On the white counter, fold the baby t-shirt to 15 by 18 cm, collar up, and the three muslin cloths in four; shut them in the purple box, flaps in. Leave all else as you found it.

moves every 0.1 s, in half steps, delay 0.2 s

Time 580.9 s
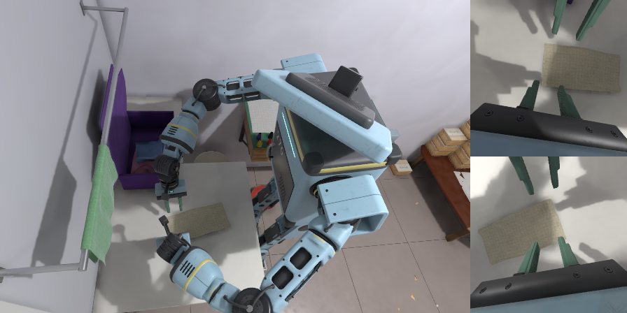C556 R471775356517591462404506472038e497698441 L477776331493590543596494528038e537698262

R494506499499494502500
hold
hold
hold
hold
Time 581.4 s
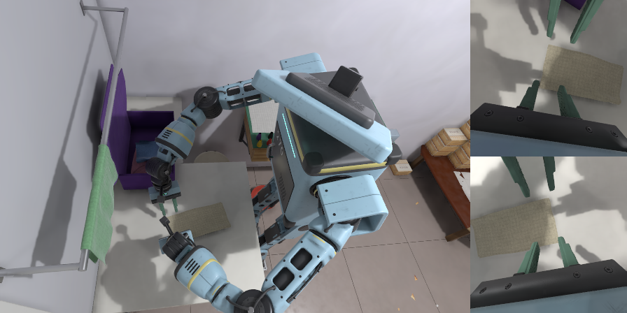C556 R469777356519590462407505465038e498700437 L477776332490590543593494535038e537699262

L500502500
L501504498
hold
L500500500
L500498500499500502500
hold
R500506500 L500506500
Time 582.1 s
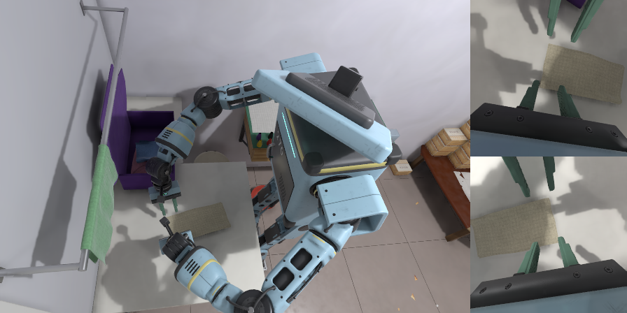C556 R469776356519590462407505465038e498700437 L477777332490590543593494535038e537699261

R499514497498500499500 L499516502
R499520493496500498500 L498524504502500501500
R499522493 L498522504
R500522496498500499500 L501520503502500501500
R500518496498500499500 L501520503
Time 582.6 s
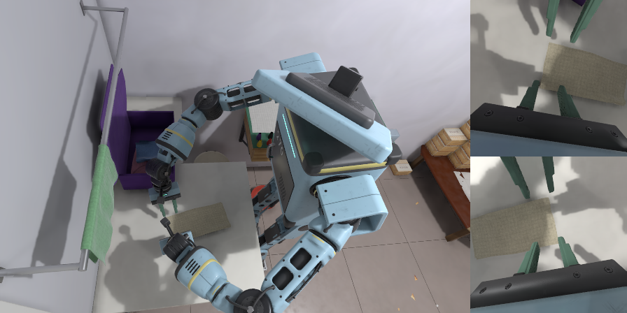C556 R469780355520590461407505465038e500703435 L477780332489589543593495535038e537701263

R499518497498500499500 L501518503
R499516497 L499516502
R500516500 L500516500
R501514498 L500514500
R500514500 L499512502
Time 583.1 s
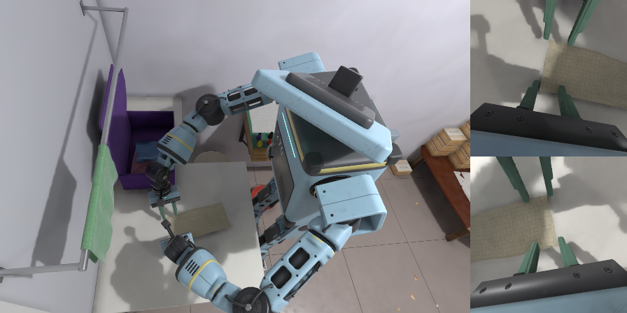C556 R469784354521589460407506465038e501706432 L477785333489589544593495535038e537704264

R501512498 L499512502
R500510500 L500512500
R498510499 L500512500
R500510500 L500510500
R503508499 L500508500
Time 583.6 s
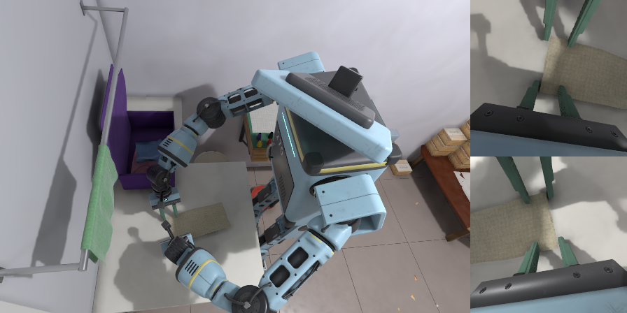C556 R469788354521589460407505465038e502708430 L477789333489589544593495535038e537706265

R500506500 L500506500
hold
hold
R502504501499500502497 L502506501500500500497
R502504501498500504493 L504506502499500502494
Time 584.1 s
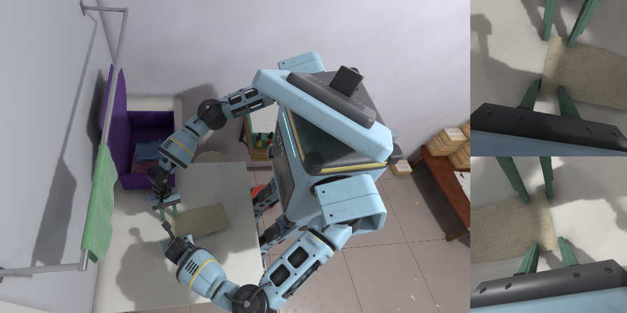C556 R469789354520589459407505465037e503709430 L477789333488589544593495535037e537706266

R504504502 L506506502499500502500
R504504502499500502496 L507506503500500500495
R504504502 L506506501
R504504502500500500497 L504506500500500500497
L506506501
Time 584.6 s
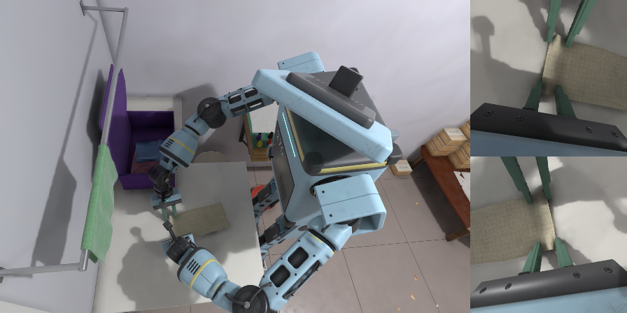C556 R469789354519589458406503465026e502709432 L478789334487589544593497536026e538706265

R504506502500500500497 L504506500498500499497
R506506502 L506508501
R506506502502500501496 L504508502500500500497
R506506502 L506508502
R504506502500500500497 L506508502498502499496
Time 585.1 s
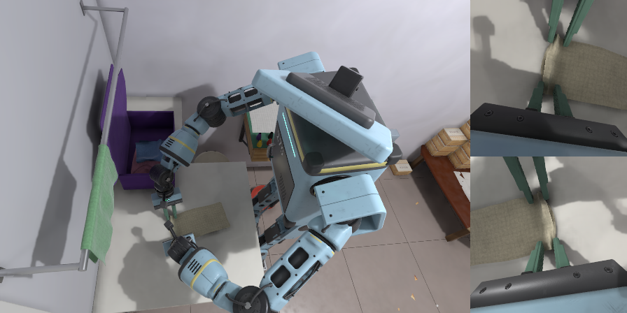C556 R470789354519589458406503465016e502708433 L479789334487589544593497536017e538706265

R505506504 L506508501
R505506504500500500497 L506508501498500499497
hold
R504506502502500501497 L506508502500500500497
R506506502 L506508502
